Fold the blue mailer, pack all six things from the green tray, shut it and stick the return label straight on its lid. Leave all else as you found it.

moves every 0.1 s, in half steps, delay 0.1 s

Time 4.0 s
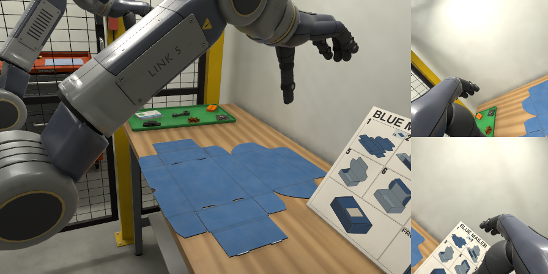C524 R544525376544584531568446549096t515488623i521606624m504606625r487607622l472604602e454545313 L465525459539587531432550446096t515512623i521394624m504394625r487393622l472396602e395555394

B520567462
B520566462
B520565462
B520563463
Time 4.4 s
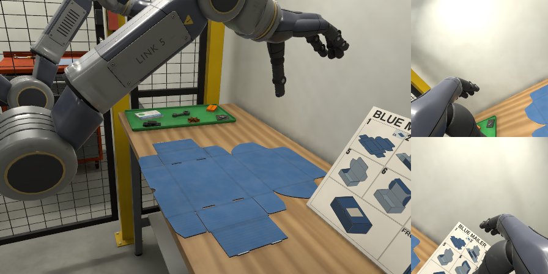C524 R544525384548584526573446541096t515488623i521606624m504606625r487607622l472604602e447545332 L475525475543587526426550454096t515512623i521394624m504394625r487393622l472396602e398555419

B519561465
B518557467
B516553470
B514548473
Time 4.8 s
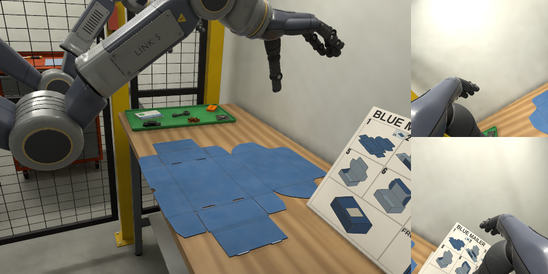C524 R545525391550584521577446533096t515488623i521606624m504606625r487607622l472604602e443545350 L486525489545587521422550462096t515512623i521394624m504394625r487393622l472396602e403555442

B512543475
B511536479
B509530483
B506523487
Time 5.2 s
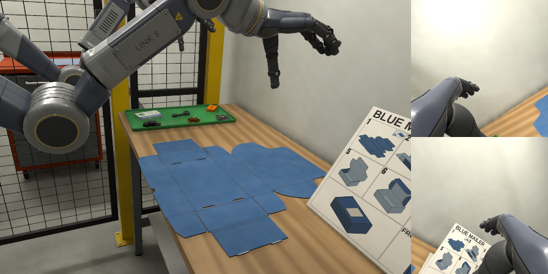C524 R545525396551584517579446528096t515488623i521606624m504606625r487607622l472604602e441545363 L494525498547587518420550468096t515512623i521394624m504394625r487393622l472396602e409555457

B504516491
B502508495
hold
hold
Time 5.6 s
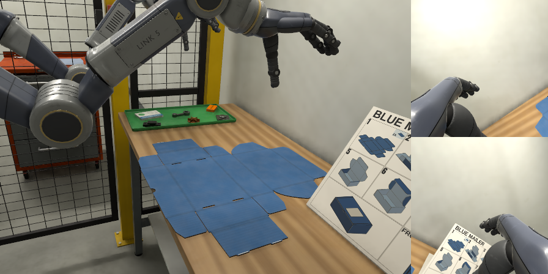C524 R546525397552584516580446526096t515488623i521606624m504606625r487607622l472604602e440545368 L497525500547587517419550470096t515512623i521394624m504394625r487393622l472396602e411555463

hold
hold
hold
hold
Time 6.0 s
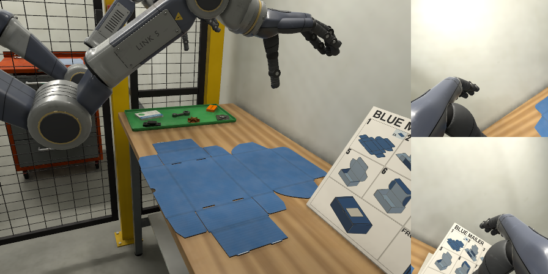C524 R546525396552584516580446526096t515488623i521606624m504606625r487607622l472604602e440545367 L497525499547587517419550470096t515512623i521394624m504394625r487393622l472396602e411555463

hold
hold
hold
hold
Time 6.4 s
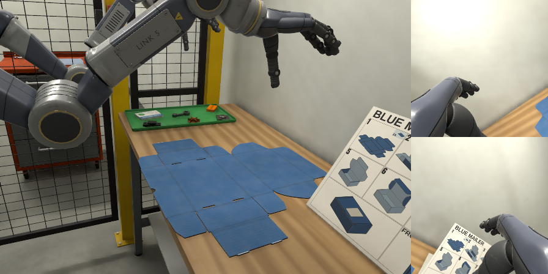C524 R546525396552584516580446526096t515488623i521606624m504606625r487607622l472604602e440545368 L497525500547587517419550470096t515512623i521394624m504394625r487393622l472396602e411555463

R497500499 L497500499
R497506499e502506499 L497506499e500506500
R497516499e502516499 L497516499e502516499
R497526499e502524499 L497526499e503526501
R497532499e503532501 L499532498e503534501
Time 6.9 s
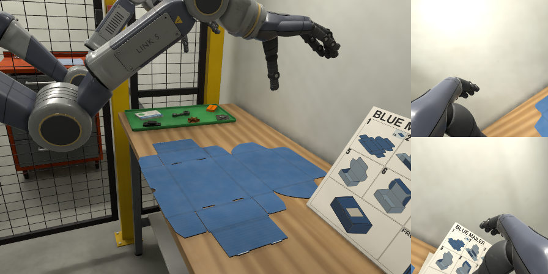C524 R546527397552584516580446526096t515488623i521606624m504606625r487607622l472604602e440547367 L497527500547587517419550470096t515512623i521394624m504394625r487393622l472396602e411557463

R497540499e502538499 L499540498e503540501
R497546499e499544498 L497546499e497546499
R499550496e497546499 L497550499e495548498
R497548497e499544498 L497548499e497546499
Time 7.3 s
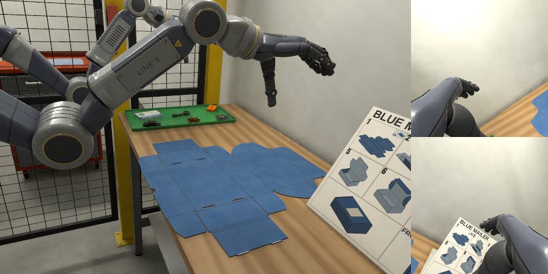C524 R546536397552584516580446526096t515488623i521606624m504606625r487607622l472604602e440556367 L497536500547587517419550470096t515512623i521394624m504394625r487393622l472396602e410566463

R497542499e502540499 L497542497e500542500
R497538499e503538501 L497538497e502540499
R497540499e503538501 L497540499e502540499
R497542499e502540499 L497540499e500540500
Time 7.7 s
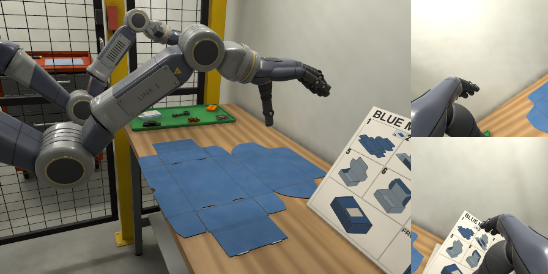C524 R546546396552584516580446526096t515488623i521606624m504606625r487607622l472604602e440566367 L497546500547587517419550470096t515512623i521394624m504394625r487393622l472396602e410576463

R497538499e502538499 L497538499e500538500
R497536499e502536499 L497536499e503538501
R497538499e502538499 L497538499e502540499
R497538499e502538499 L499538498e503540501
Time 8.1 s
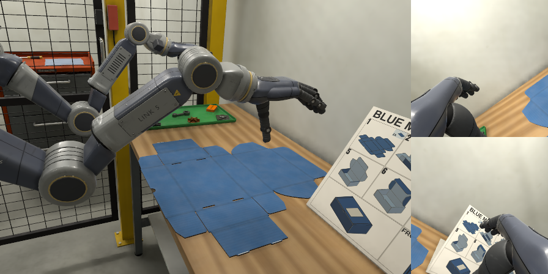C524 R546555397552584516580446526096t515488623i521606624m504606625r487607622l472604602e440575367 L497555500547587517419550470096t515512623i521394624m504394625r487393622l472396602e410585463

R499540498e502540499 L499540498e500540500
R499538498e502538499 L497538499e500540500
R497540497e500538500 L497540499e500540500
R497538497e501538502 L497538499e500538500
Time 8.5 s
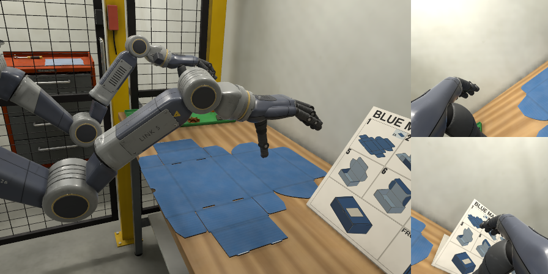C524 R546564397552584516580446526096t515488623i521606624m504606625r487607622l472604602e440584367 L497564500547587517419550470096t515512623i521394624m504394625r487393622l472396602e410594463

R497538499e500538500 L497538499e500538500
R498536501e502536499 L497536499e502536499
R497536499e502536499 L497536499e502538499
R497536499e502536499 L499536498e503538501
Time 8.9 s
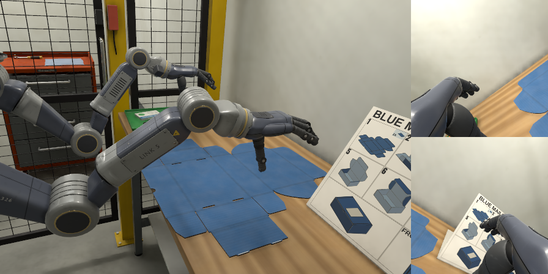C524 R546573397552584516580446526096t515488623i521606624m504606625r487607622l472604602e440592367 L497573500547587517419550470096t515512623i521394624m504394625r487393622l472396602e410603463

R497538499e502538499 L499538498e501538502
R497538499e502538499 L497538499e500538500
R499536498e503536501 L497536499e502538499
R499538498e503538501 L497538499e502540499
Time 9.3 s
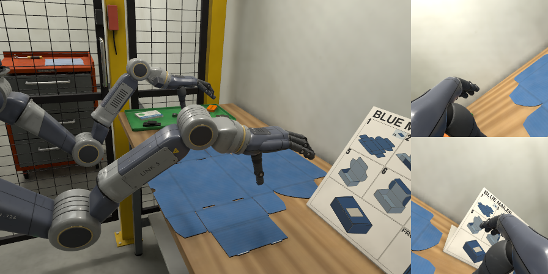C524 R546581397552584516580446526096t515488623i521606624m504606625r487607622l472604602e440601367 L497581500547587517419550470096t515512623i521394624m504394625r487393622l472396602e410611463

R497538499e502540499 L497538499e503540501
R497532499e504536500 L499532498e505536502
R497522497e504528500 L499522498e505528502
R497514497e503516501 L497514499e503516501
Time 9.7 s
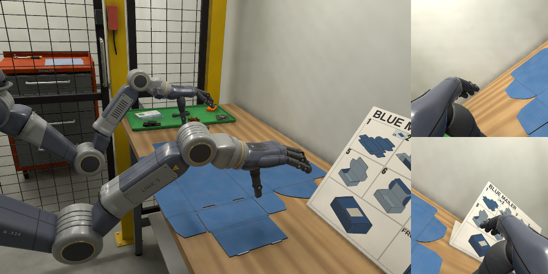C524 R546589397552584516580446526096t515488623i521606624m504606625r487607622l472604602e440610367 L497590500547587517419550470096t515512623i521394624m504394625r487393622l472396602e411620463

R497506499
hold
hold
hold
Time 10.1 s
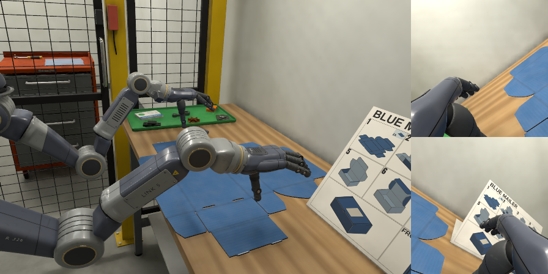C524 R546591396552584516580446526096t515488623i521606624m504606625r487607622l472604602e440612368 L497591500547587517419550470096t515512623i521394624m504394625r487393622l472396602e411622463

Le507500489
Le516496468
Le522490451
Le524486444
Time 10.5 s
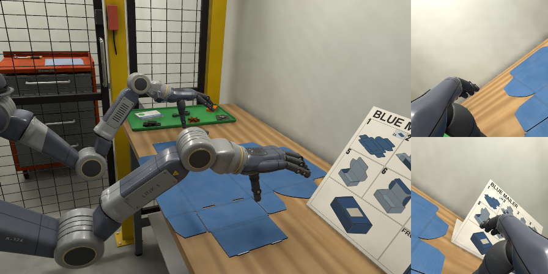C524 R546592397552584516580446526096t515488623i521606624m504606625r487607622l472604602e440612368 L497592500547587517419550470096t515512623i521394624m504394625r487393622l472396602e412622460

Le524484444
Le524478446
Le522474445
Le522470445
